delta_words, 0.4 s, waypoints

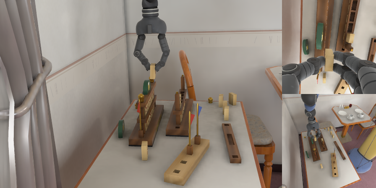R 32 274 1256, 1 100 0, 99 -1 -14, 13, tips 0 -18 176, 15 17 178, -15 17 178. Base. Camera 541, -1 29 96, 100 5 0

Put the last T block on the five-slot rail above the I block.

R right 76 down 27 away 55 cw 2 tipright 1 close 12t500515494i500488496m500488496 B499500500
